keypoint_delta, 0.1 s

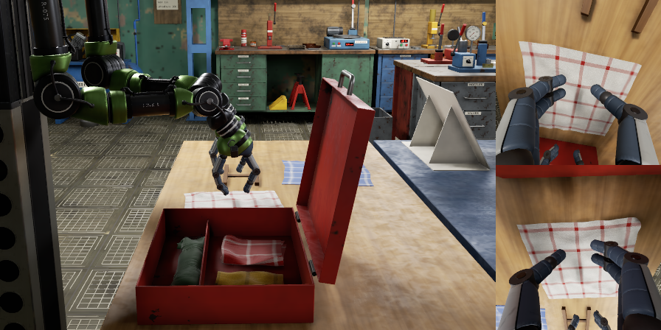R -32 456 1427, 1 100 0, -100 1 -9, 37, tips 0 -28 146, 12 26 146, -12 27 146. L -53 456 1618, -2 100 -2, 98 3 18, 37, tips 0 27 145, 12 -26 147, -12 -26 147. Base. Camera 545, 0 27 96, 100 0 0

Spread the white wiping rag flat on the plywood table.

R505502501500500501500499499t500500500i500500500m500499500 L503502497506500500505502508t500500500i500500500m500500500 B500500500
